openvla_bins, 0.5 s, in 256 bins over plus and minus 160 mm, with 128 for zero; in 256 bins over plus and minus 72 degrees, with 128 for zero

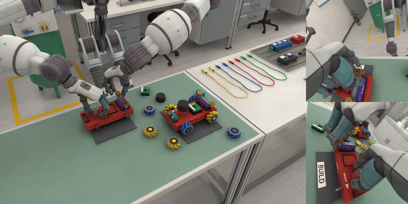R -250 40 1053, 1 76 65, 98 11 -14, 37, tips 22 30 153, 34 86 155, 9 87 154. L -162 -48 1107, -2 75 66, 92 28 -29, 33, tips 21 -31 153, 33 -85 154, 9 -85 155. Base. Camera 780, -1 -77 -64

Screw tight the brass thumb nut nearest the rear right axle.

128 128 128 128 128 128 100 128 128 128 128 128 128 128 128 128 128 128 129 128 75 84 75 128 127 128 128 130 129 128 128 128 128 128 128
